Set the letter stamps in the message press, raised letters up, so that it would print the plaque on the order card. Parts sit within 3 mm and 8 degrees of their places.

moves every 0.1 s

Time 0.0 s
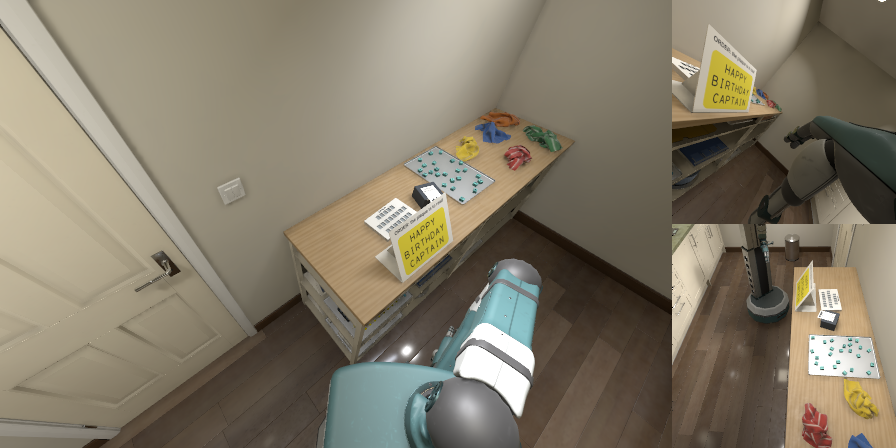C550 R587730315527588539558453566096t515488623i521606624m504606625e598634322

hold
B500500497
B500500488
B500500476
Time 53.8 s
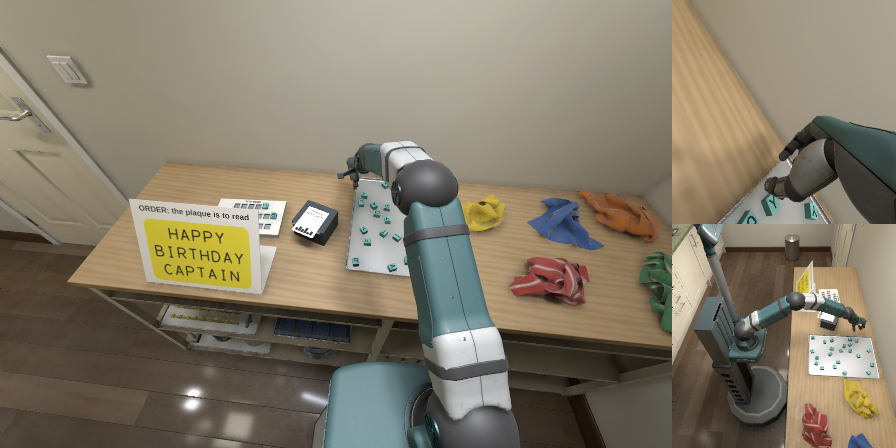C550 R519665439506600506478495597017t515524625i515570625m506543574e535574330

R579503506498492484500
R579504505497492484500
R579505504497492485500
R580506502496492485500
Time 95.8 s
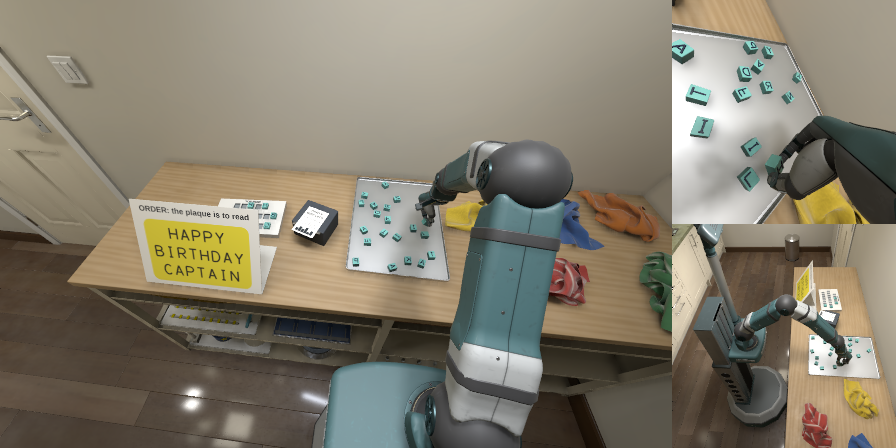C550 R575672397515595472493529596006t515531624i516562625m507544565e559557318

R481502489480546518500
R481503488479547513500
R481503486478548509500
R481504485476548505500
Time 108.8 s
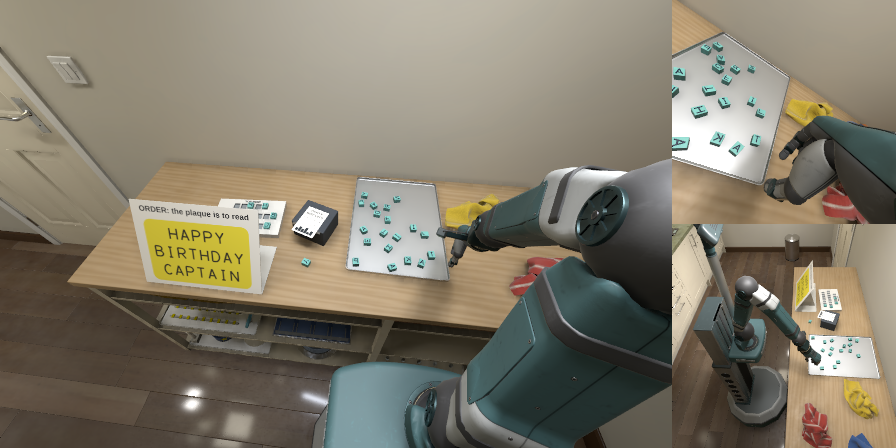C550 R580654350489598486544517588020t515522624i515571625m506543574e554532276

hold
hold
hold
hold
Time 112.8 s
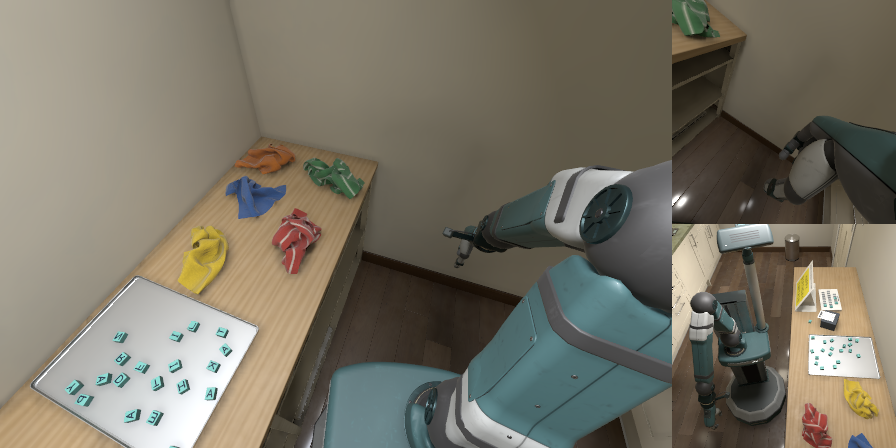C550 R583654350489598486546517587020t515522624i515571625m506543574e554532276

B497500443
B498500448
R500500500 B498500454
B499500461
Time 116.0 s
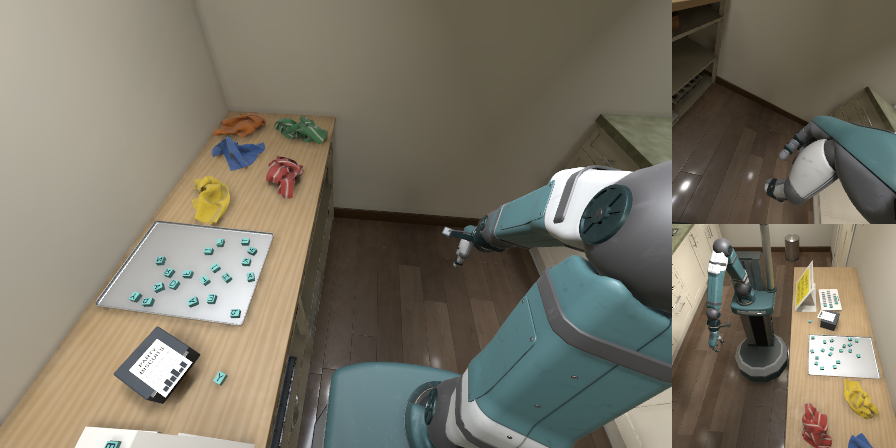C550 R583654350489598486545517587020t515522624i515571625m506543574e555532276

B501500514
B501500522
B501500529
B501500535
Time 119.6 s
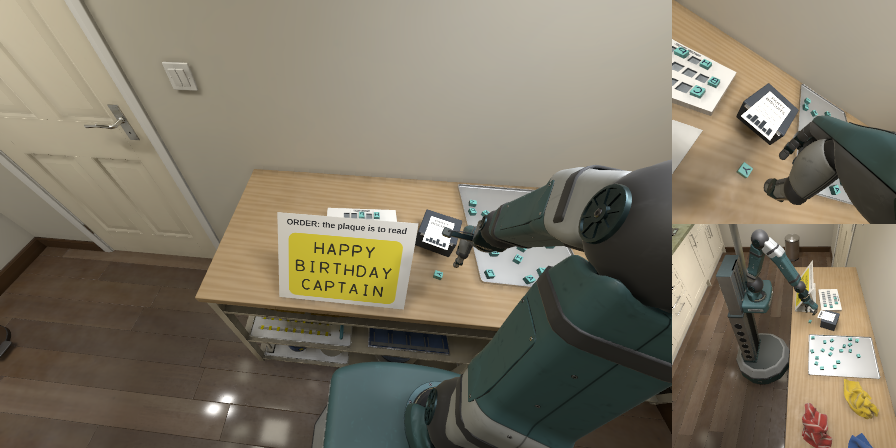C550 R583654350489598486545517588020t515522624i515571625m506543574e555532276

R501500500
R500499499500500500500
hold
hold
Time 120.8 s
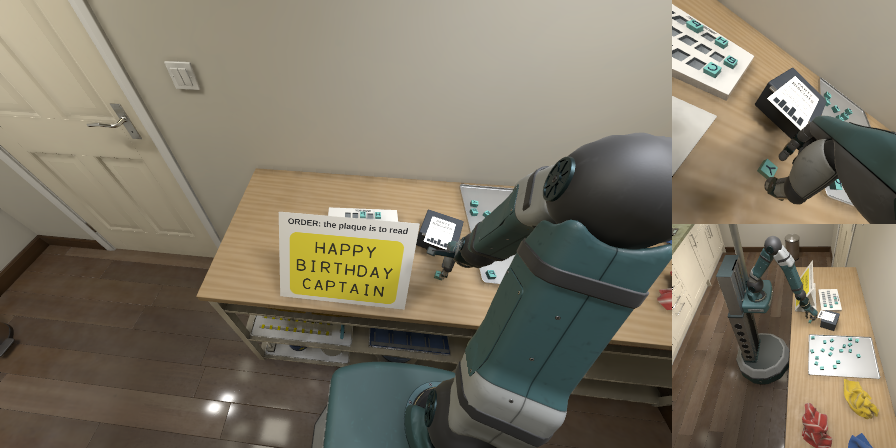C550 R579675352490598485541518589017t515524624i515569625m506543574e561539293

R498504500
hold
hold
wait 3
R499499500
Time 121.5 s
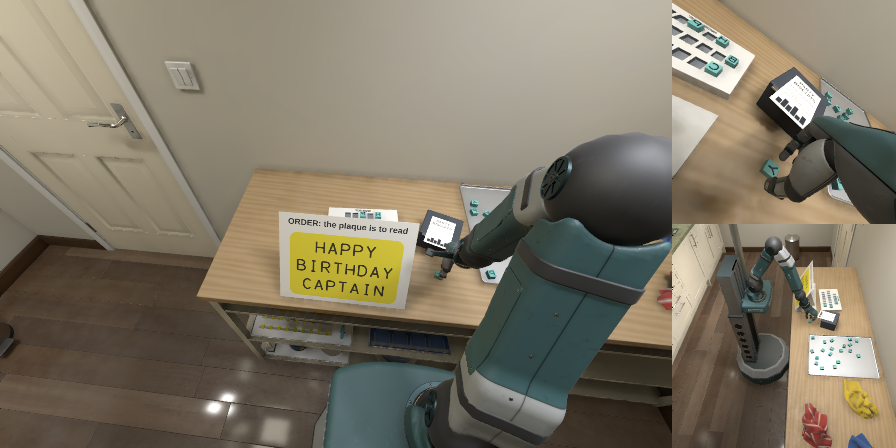C550 R579675352490598486541517589017t515524625i515570625m506543574e561540294

hold
hold
hold
R500504500
R501507501
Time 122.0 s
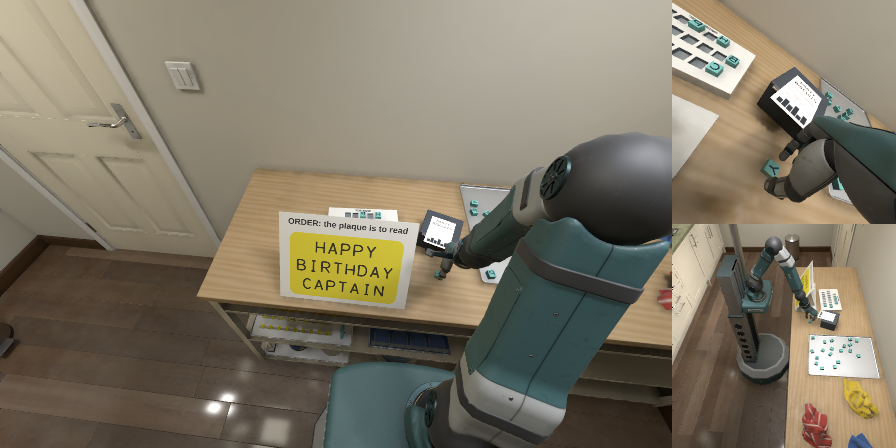C550 R578676352490598485541517589017t515524625i515570625m506543574e561540295

R501511501
R500512500t500507499i500496500
R500510500
R500507500t500506500i501495500
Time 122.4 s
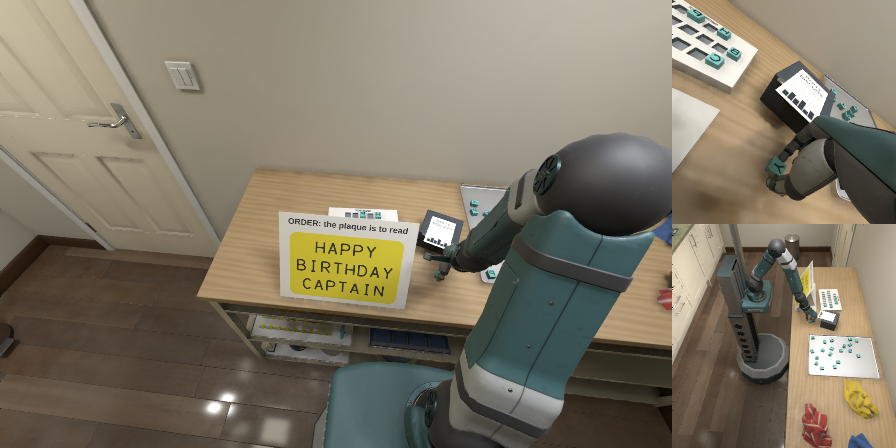C550 R579680352490598485541517589010t515530624i515567625m506543574e562543299

R501503501t500504500i501495500
R501501501
Rt500499500i500498500
R500500501t500503499i500497499
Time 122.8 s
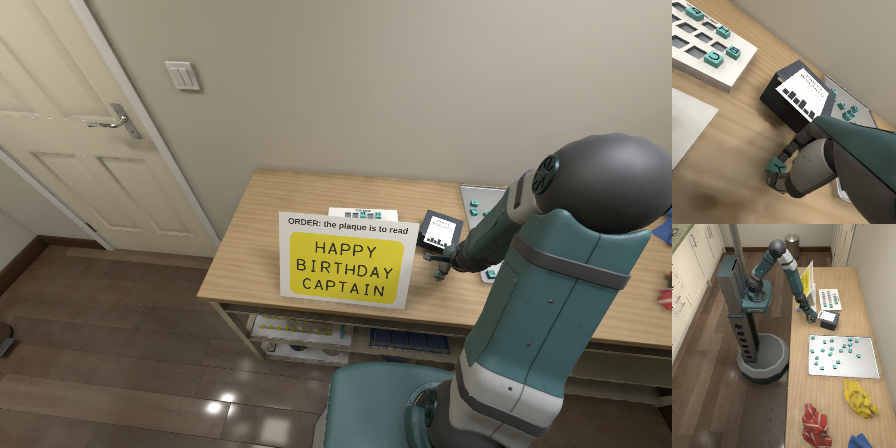C550 R579680352490598486541517589008t515530625i516564626m506543574e563543300

R500495500t500508498i500494498m500500497
R500488500500499500500t501511497i501491497
R500481500499498499500m500500497
R499478501498496499500t501510497i502491497m500500497
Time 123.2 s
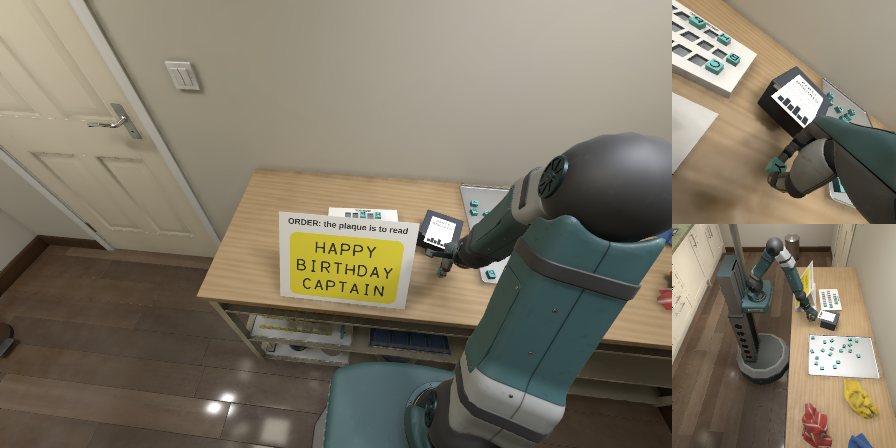C550 R579675352491598485539518590006t515532624i515563625m506544571e561541296

R499485502492486497500m500500497
R498495503486474495500m500500497
R497501504480462493500m500500497
R496503504477453494500
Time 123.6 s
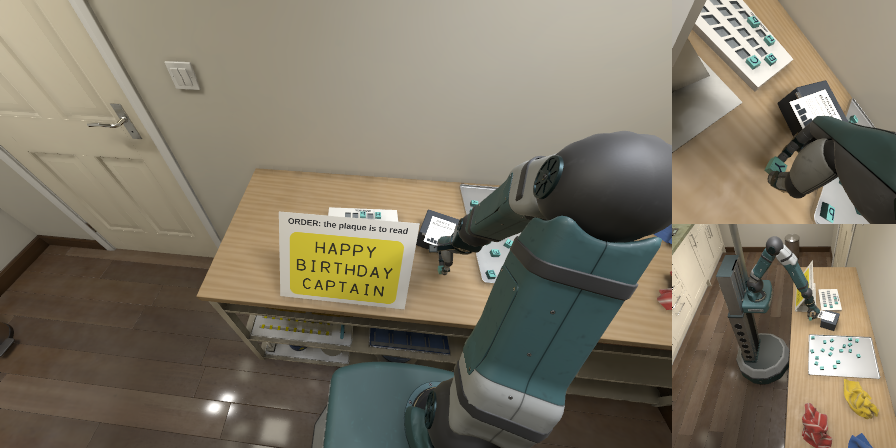C550 R579673353510593464503536593005t515533624i516563625m506544567e560540296

R495504502476449496500m500500497
R495504501478450499500
R497504500482458501500m500500497
R498506500487469502500
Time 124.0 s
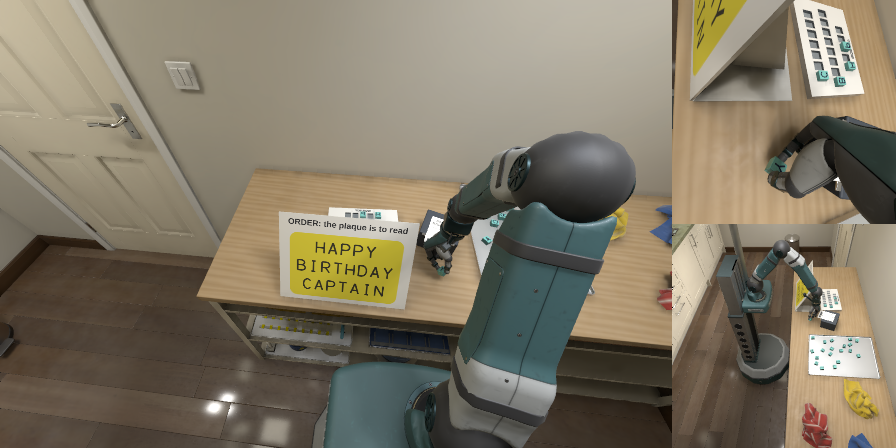C550 R578674353539580455450559563005t515533624i516563625m507544564e560546305

R499511499493482502500
R499516500497493501500m500501499
R500514500
R500510500500500500500t501506498i501493498
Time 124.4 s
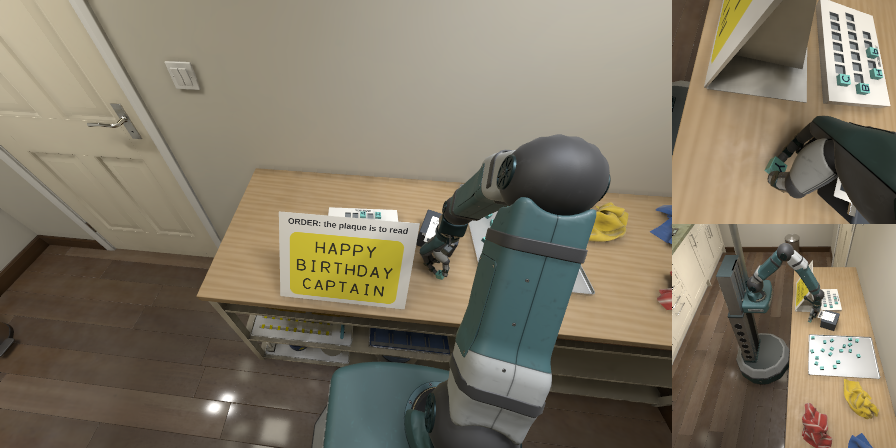C550 R578679353542579456442561554006t515533624i516563625m506545563e561550310

Rt500502500i500498500
Rt500499500i500501500m500499501
Rt500497500i500503500
hold
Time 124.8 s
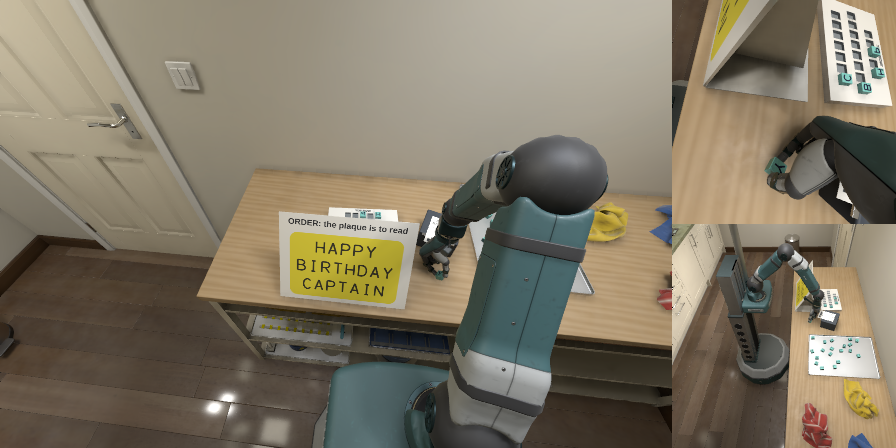C550 R578680353542579456442561554009t515530624i516565625m507544563e561551311

hold
Ri500502500
hold
Ri500502500
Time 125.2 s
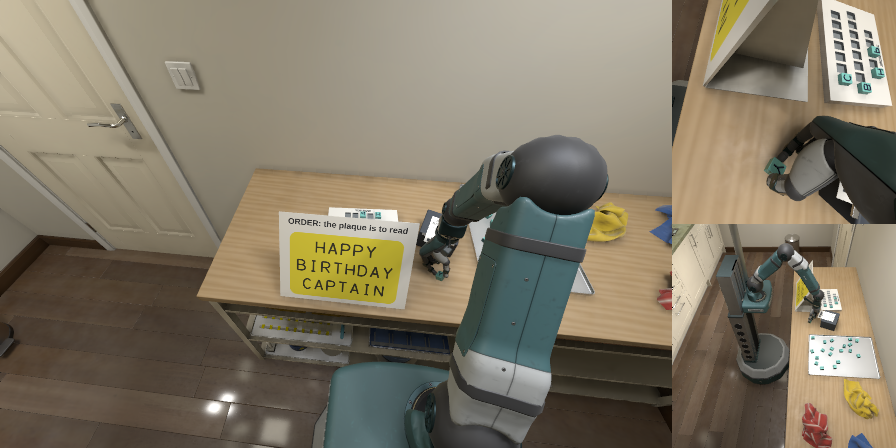C550 R578680353542579456442561554010t515530624i516565625m507544564e561551311

Ri500502501
Ri500503501
Rt500495500i500507501m500500501
R500495500t500494501i499509501m500499506
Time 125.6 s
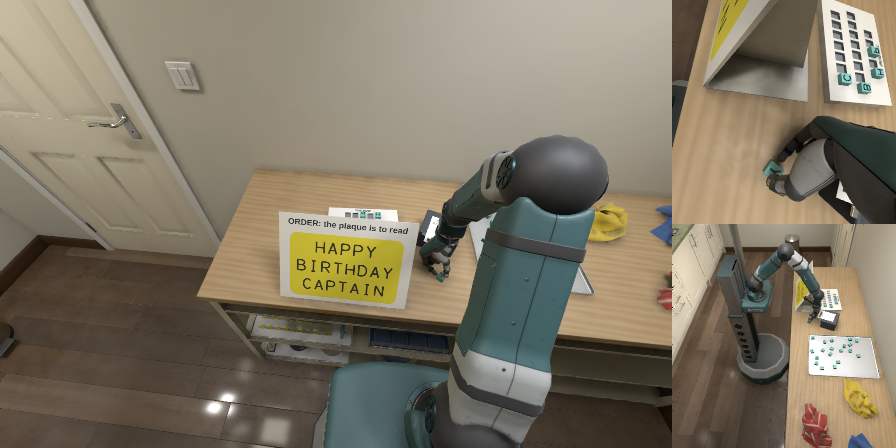C550 R578680353542579456442561554012t515527624i517567625m507544564e561551311

R500489500t500494501i499511501m500499507
R500483500i498508500m500500506
R501481500501503500500t500498500i499499500m500501505
R502487500505513499500i500496500m500501504
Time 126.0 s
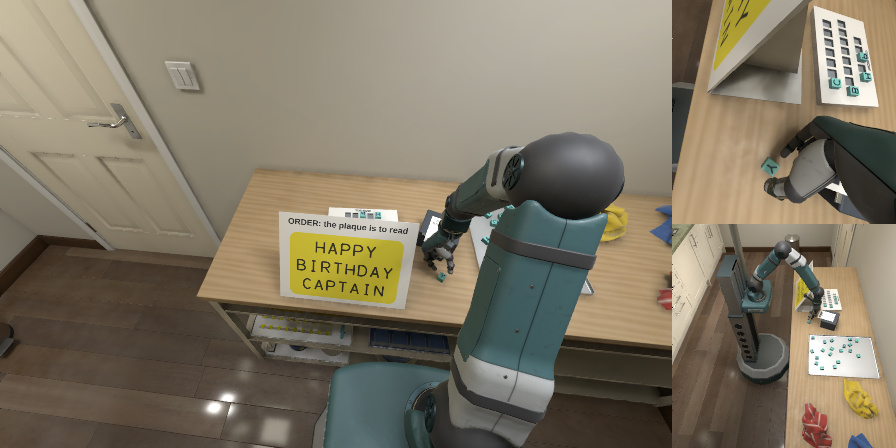C550 R578673353541579456445561557021t515523625i515575626m507543572e560547307

R503495499509524498500
R504499499515537498500
R505500498520547499500
R506499496524552502500
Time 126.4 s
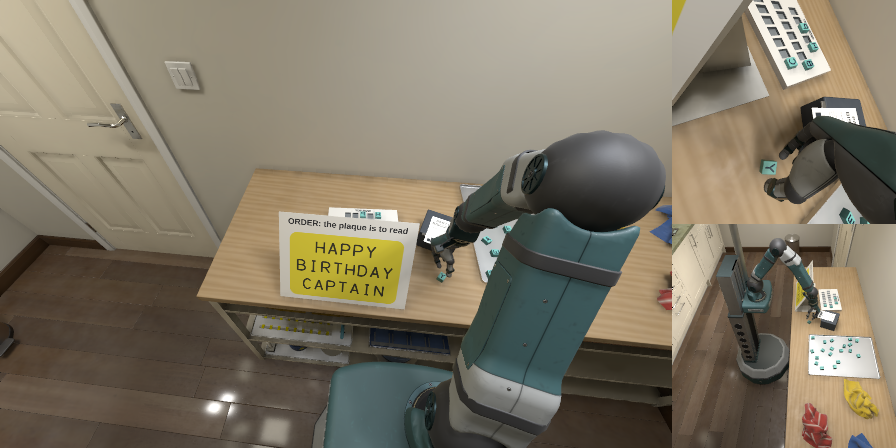C550 R579673352518589458488544589020t515523624i515572626m507544574e560543300

R506499495525553505500
R506500494526552508500
R506501493527549511500
R505501493525541511500
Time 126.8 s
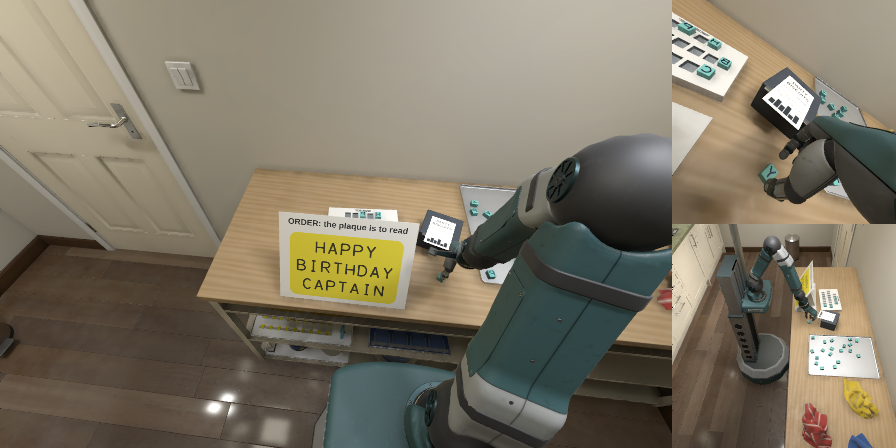C550 R580673351486599493551513585020t515523624i515572626m507544574e561539293

R504501494520531510500
R503503496512518506500
R502504498505508503500
R501504499
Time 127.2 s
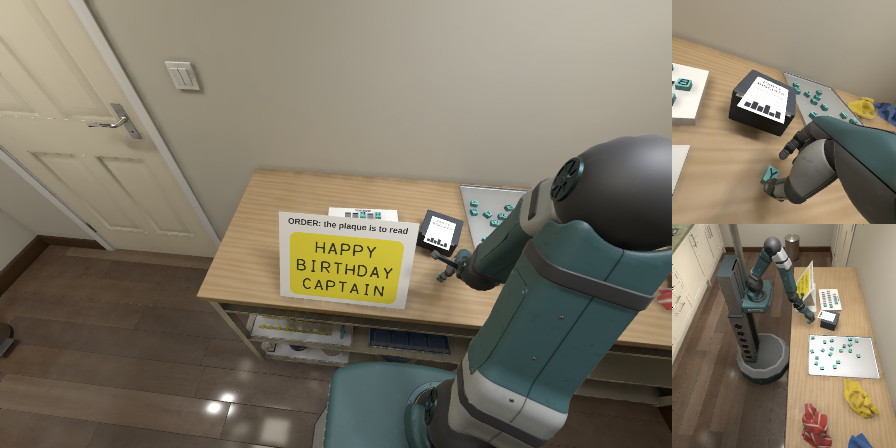C550 R581674351479597512569506573020t515523624i515572626m507544574e562539293

R500503500
R500502500
R500501500
hold
hold
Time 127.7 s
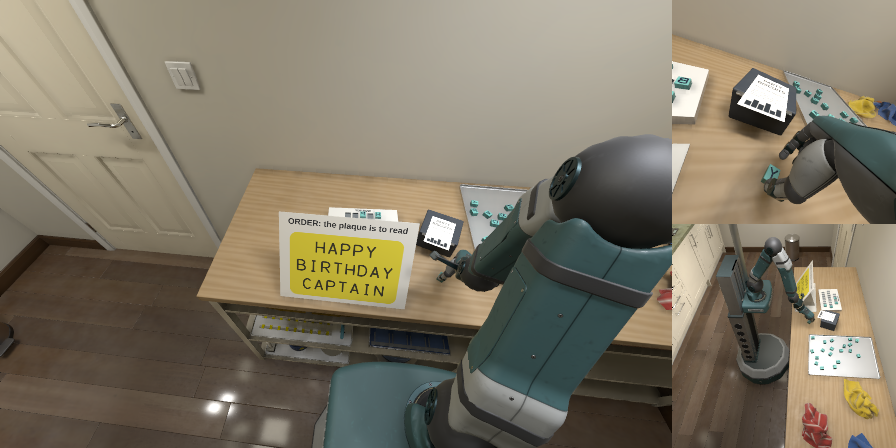C550 R581675350479597512568506573020t515523624i515572626m507544574e563540294

R500503500500498498500
R499507500499496497500
R499510500499496498500
R499511500t500505500i500494500
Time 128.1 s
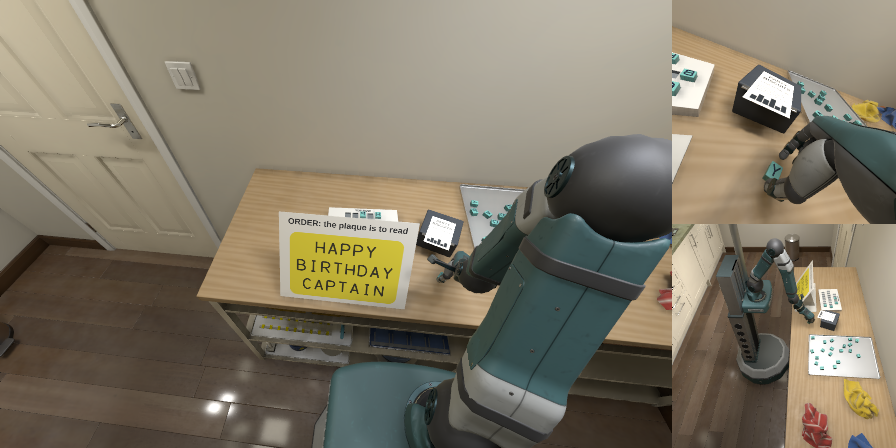C550 R580678350481598510565505576020t515523624i515572626m507544574e564541296

R500510500
R500507500i500494500
Rt500504500i500494500
Rt500502500i500498500
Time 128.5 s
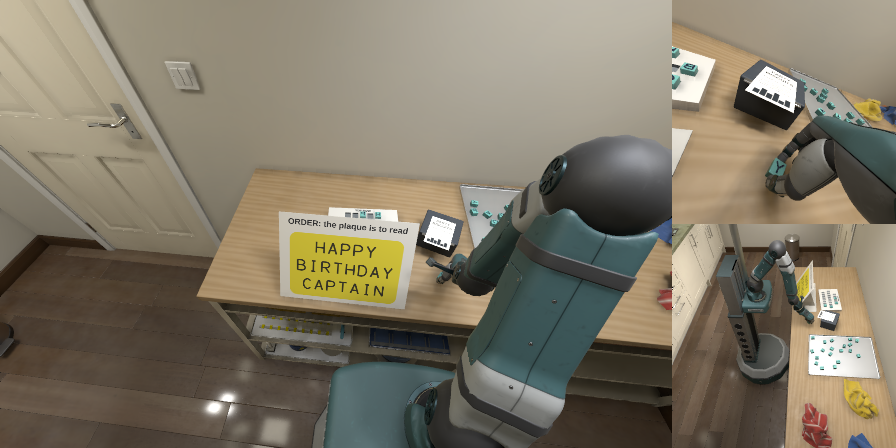C550 R580680350481598510565505576011t515528625i515565626m507544574e565544299

Rt500504499i500495498
R500499500t501508498i501491497m500500497
R500494500t501510497i502489497
R500488500m500500497
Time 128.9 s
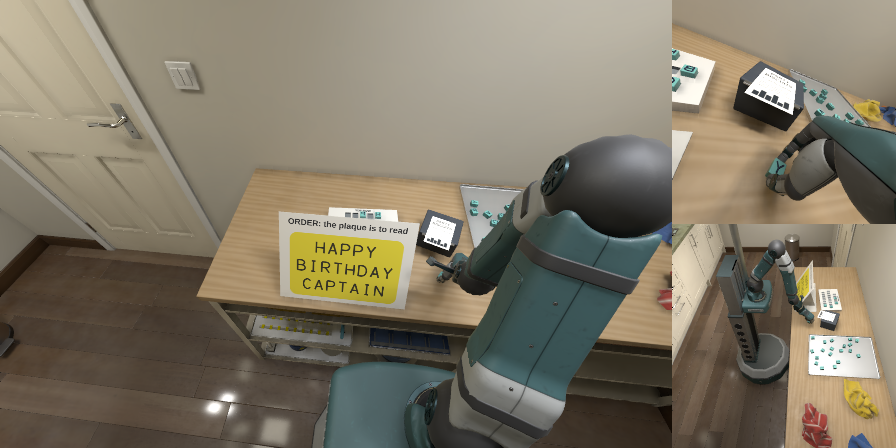C550 R580679350481598511565505576009t515529624i516563625m507544571e564543298

R499480501t500510497i501490497m500500497
R497472505499499500500m500500497
R489466518498495500500m500500497
R479461533498490500500
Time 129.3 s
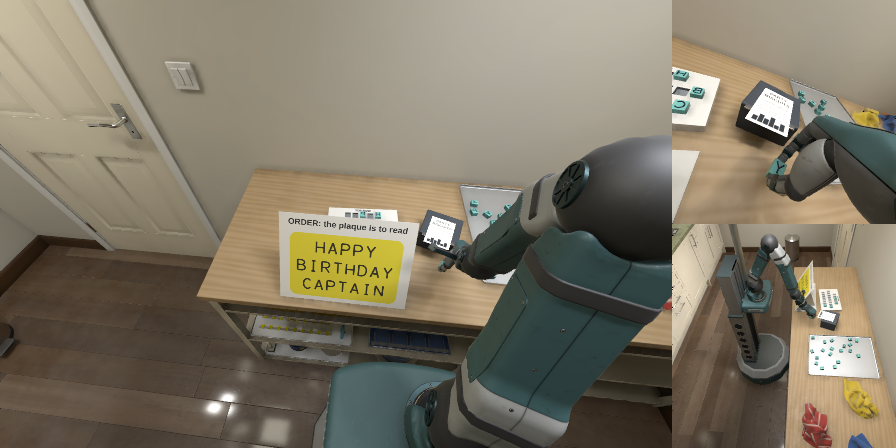C550 R577667355480598508561506579009t515529624i515563625m507544568e559537289

R468458547497487500500t501510498m500500497
R459458554497485501500
R453463556496485501500
R450472555497485500500m500500497
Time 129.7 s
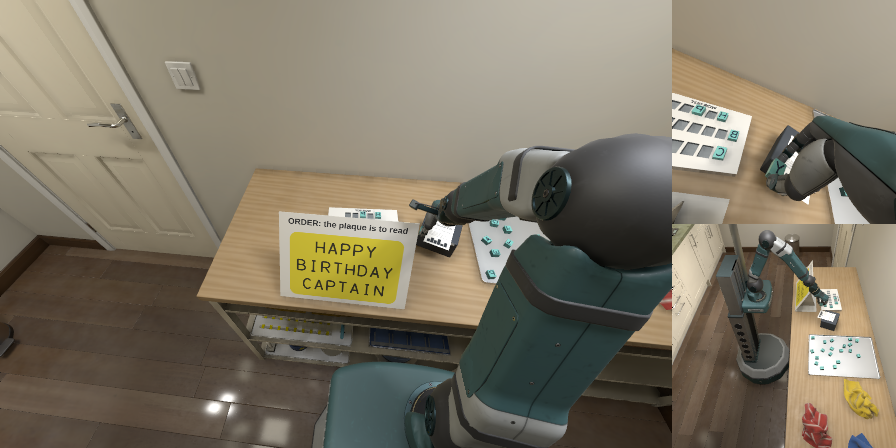C550 R562651376479598499544510589009t515529624i515563625m507544566e552535286

R447484552497485500500
R444495550497486500500
R441506547497486500500
R439516544497486500500
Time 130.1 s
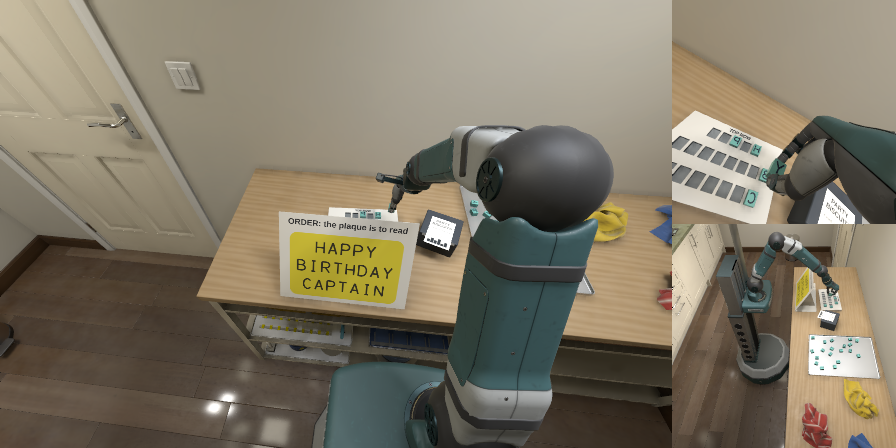C550 R540649396481598490525515596009t515529624i515563625m507544563e547541299

R437527541497487500500
R436536538498488500500
R442541531498489500500
R451539523499491499500
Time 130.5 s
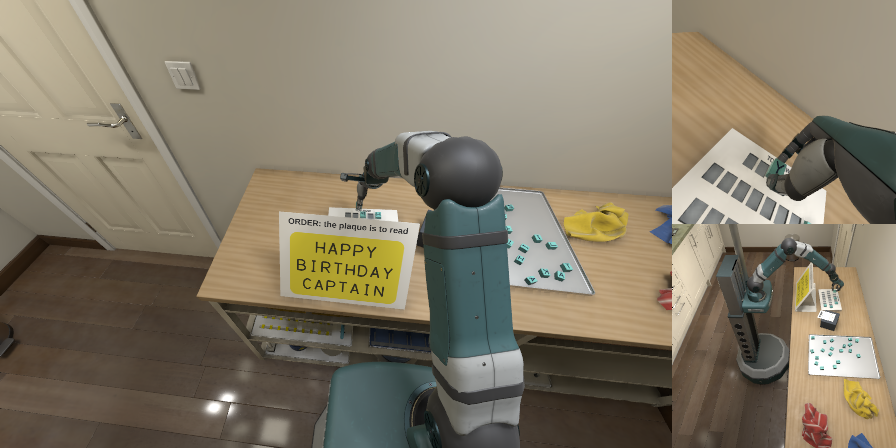C550 R516663410485597482509519598009t515529624i515563625m507544563e538555317

R468530514500494500500
R484521506
R495513501
R498508500
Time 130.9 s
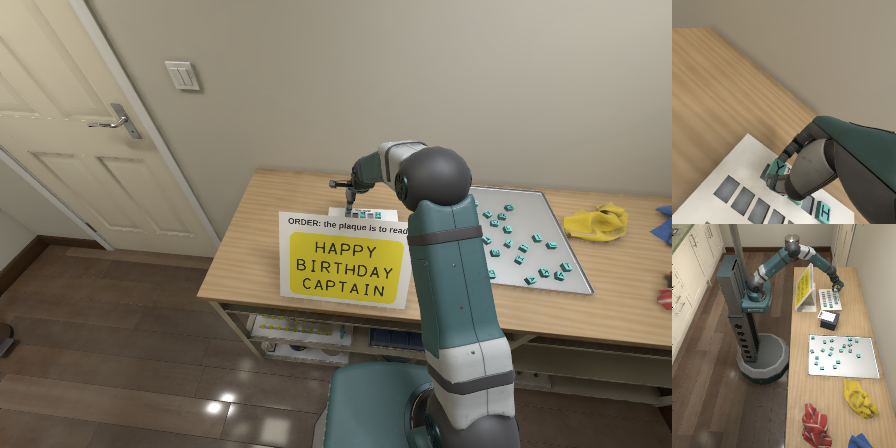C550 R510671412485597482505519598009t515529624i515563625m507544563e533563323

hold
R500502500
hold
hold
R501502500501500500500
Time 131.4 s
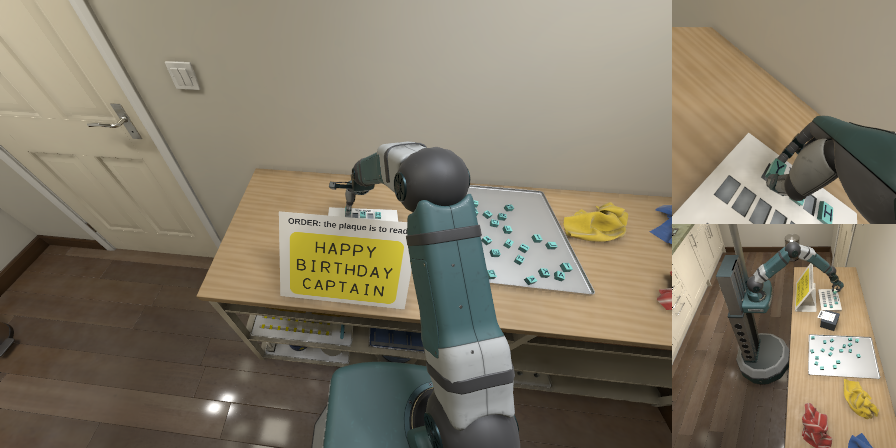C550 R510672412485597482505519598009t515529624i515563625m507544563e533563323

R501504500502500500500
R501507500
R501509500
R500508500
